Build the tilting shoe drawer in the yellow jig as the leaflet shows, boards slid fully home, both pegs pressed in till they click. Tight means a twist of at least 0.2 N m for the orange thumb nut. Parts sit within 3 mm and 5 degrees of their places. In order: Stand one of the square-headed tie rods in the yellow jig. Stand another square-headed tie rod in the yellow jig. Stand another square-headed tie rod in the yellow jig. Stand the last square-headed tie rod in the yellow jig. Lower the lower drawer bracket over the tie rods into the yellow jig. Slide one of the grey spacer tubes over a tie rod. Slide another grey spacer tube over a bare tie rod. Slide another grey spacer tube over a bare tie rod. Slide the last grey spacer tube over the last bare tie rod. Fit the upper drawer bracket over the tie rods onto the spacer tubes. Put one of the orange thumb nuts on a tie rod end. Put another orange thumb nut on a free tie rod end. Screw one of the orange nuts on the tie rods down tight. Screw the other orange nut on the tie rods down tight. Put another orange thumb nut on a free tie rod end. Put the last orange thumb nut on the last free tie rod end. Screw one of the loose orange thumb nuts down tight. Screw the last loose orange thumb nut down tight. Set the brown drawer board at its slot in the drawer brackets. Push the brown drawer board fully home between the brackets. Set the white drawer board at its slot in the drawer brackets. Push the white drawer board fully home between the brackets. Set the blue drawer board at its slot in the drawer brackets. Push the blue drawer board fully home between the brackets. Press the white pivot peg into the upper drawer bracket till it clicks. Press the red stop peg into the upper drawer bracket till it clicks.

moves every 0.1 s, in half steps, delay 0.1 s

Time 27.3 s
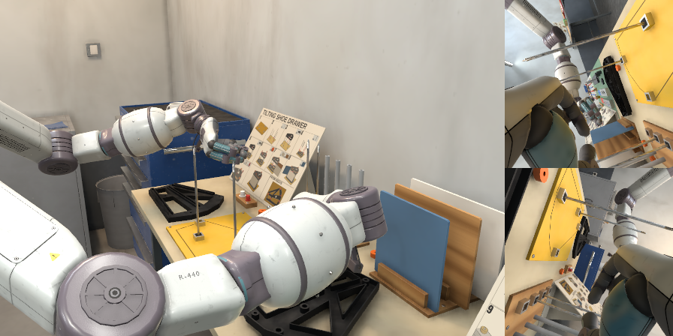C518 R541603488539532586409499541005t524540633i527576636m508554593e458581364 L497590551592531475527499596004t524460633i526424636m509446592e348592585

R515532556 L597548461501498502500
R503530543 L589552457
R501520529 L582552455
R500512515 L566552456e558502457
R499504504 L553544460
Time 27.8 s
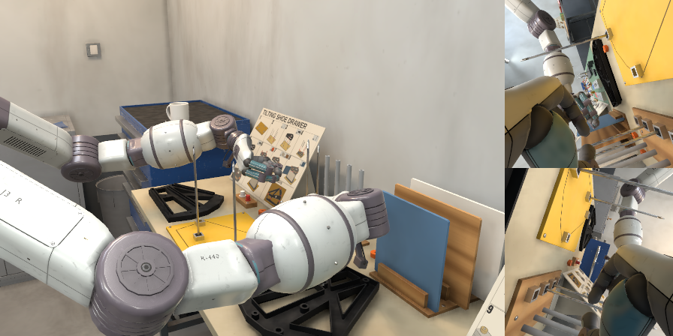C518 R545609501539533586409500542005t524540633i527576636m508554593e461583378 L521601542591532475527500596004t524460633i526424636m509446592e371594572

L535534472
L524526478
L514512491
L505504496
hold
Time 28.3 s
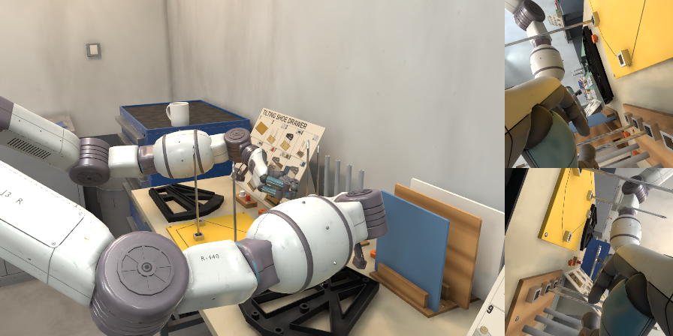C518 R545609501540533586409500542005t524540633i527576636m508554593e461583378 L530609535591532475526499596004t524460633i526424636m509446592e379594565

hold
hold
L510504497
L519506494
L529508491
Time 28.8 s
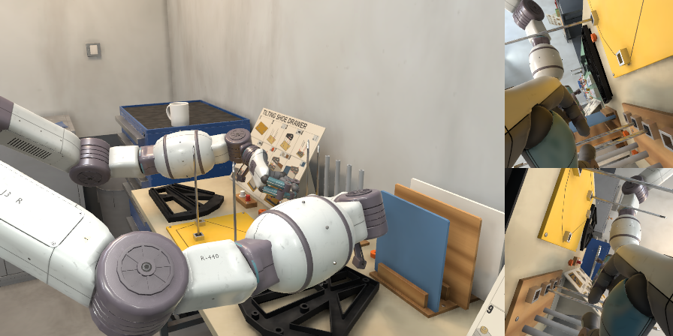C518 R545609501540533586409500542005t524540633i527576636m508554593e461583378 L531610535591532476526499597004t524460633i526424636m509446592e379594565

L531508490
L528508489
L521504493
L511502496
hold
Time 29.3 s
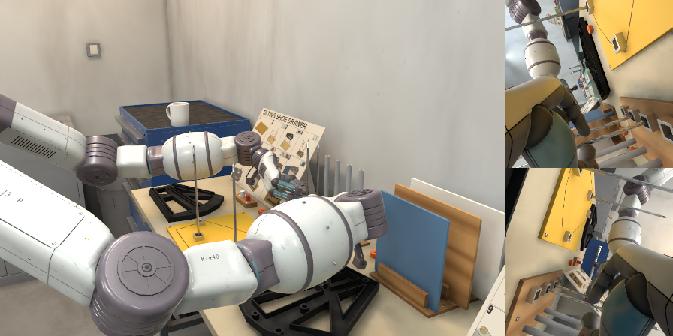C518 R545610501540533586409500542005t524540633i527576636m508554593e461583378 L538611533591532475526499596004t524460633i526424636m509446592e386592561

L501502502501500502500
Lt500498500i500502500
L500500500t501495500i501505500
Li501506500
Lt500496500i501506500
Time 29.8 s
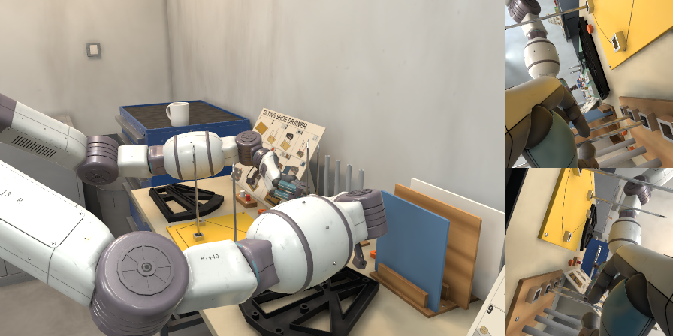C518 R545609501540533586409500542005t524540633i527576636m508554593e461583378 L538611533591533475526499596000t524457633i527427636m509446592e387591560

Lt500497500i501506500
Lt499497500i500505500
Lt500496500
L498498501t500499499i500502499
L496496501t501497498i501504497m500500497
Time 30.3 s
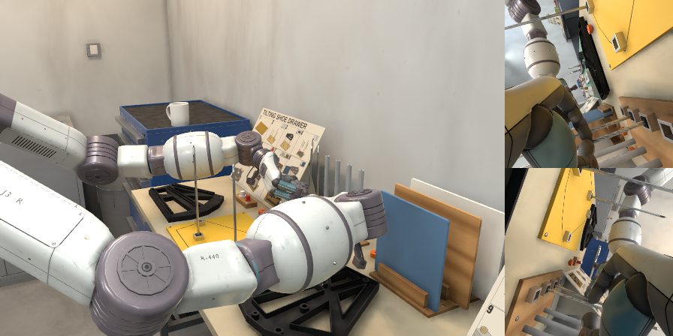C518 R545609501540533586409500542005t524540633i527576636m508554593e461583378 L538611533591533475526499596000t524453634i527433637m509446592e387592560

L499490503t501496497i501505496m500501496
L500486500t500494497i501506496m500500496
L500488500m500500496
Lm500500496
L500498500t501494497m500500496
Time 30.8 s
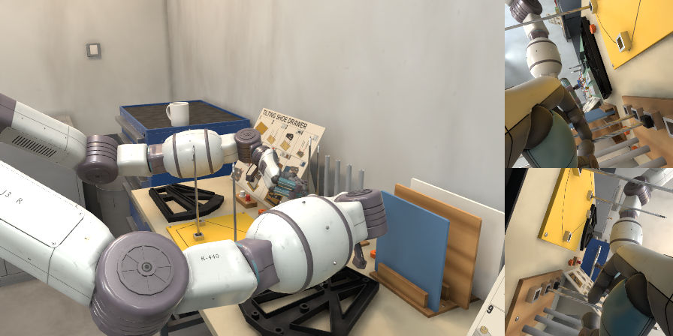C518 R545609501540533586409500542005t524540633i527576636m508554593e461583378 L538609533591533476526499596000t524453633i528434636m509446587e387591561

hold
Lm500500496
hold
L500498500m500500497
L500484500m500499498
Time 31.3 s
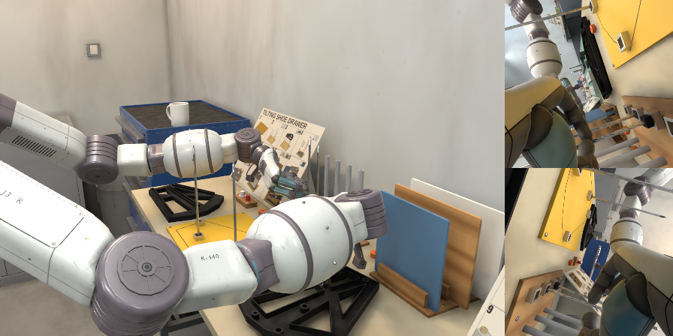C518 R545609501540533586409500542005t524540633i527576636m508554593e461583378 L538609533591533475526499596000t524453633i528434636m509446581e387591561

R499500503 L498468501
R495500512 L486460502501500502500m500498498e487488525
R489502526 L468464504502500506500
R485504545e504502520 L440478508504500511500
R479502559e504502526 L418492513505500515500
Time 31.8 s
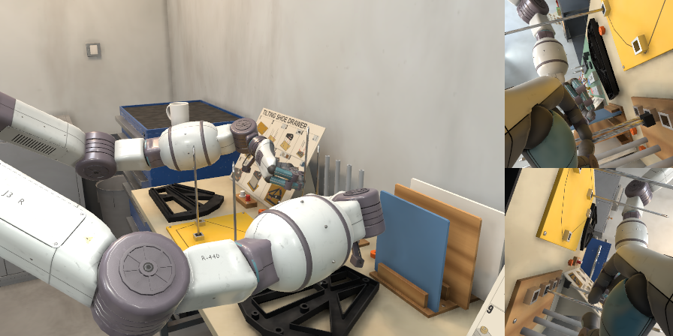C518 R544610504540533586409500542005t524540633i527576636m508554593e461583380 L534602533590535476526499597000t524453633i528434636m509444578e384589565

R477502566e503504530 L400504517507502517500
R477504568 L392504515508502518500
R486506561 L385506513507502521500
R498504553499500498500 L385504515507502521500e415486558
R507504542 L387504514507502521500e419480557
